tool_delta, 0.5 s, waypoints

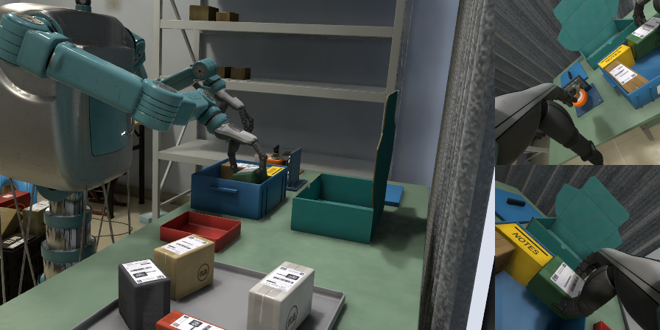R 19 312 1267, 21 98 -7, 91 -22 -35, 52, tips 17 13 124, 21 80 125, 4 80 125. L -40 257 1609, 0 100 0, -98 0 20, 96, tips 15 12 123, 21 -106 124, 4 -106 125. Base. Camera 1229, 1 23 97, 100 -5 0

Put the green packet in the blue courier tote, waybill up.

R500495523500500499501t500499500i500501500m500501500 L500500500 B500499500
